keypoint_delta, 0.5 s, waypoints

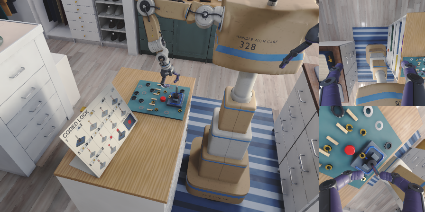R 75 920 1118, 27 96 5, 86 -26 43, 31, tips 0 -24 130, 0 23 131. L 491 446 630, 0 100 -1, -97 0 22, 126, tips 0 75 146, 0 -74 147. Base. Camera 1062, 0 70 71, 100 1 0

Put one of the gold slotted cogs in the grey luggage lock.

R470544500556487478507488535t500499501i500500500 L500500498500500504500500504 B500500500
